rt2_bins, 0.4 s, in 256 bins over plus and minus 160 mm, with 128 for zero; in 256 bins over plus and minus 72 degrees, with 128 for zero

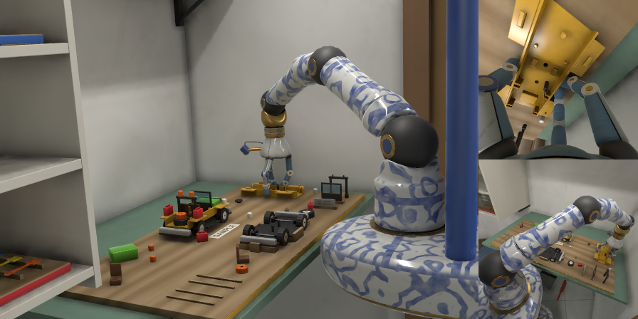R 534 -388 33, 1 1 -100, -2 -100 -1, 45, tips 0 -71 146, 7 7 147, -8 7 147. Base. Camera -203 1212 471, 46 -86 -20, -89 -46 -6

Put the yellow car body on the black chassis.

0 128 128 133 128 128 128 181 128 144 125 115 119 113 142 120 112 128 128 128
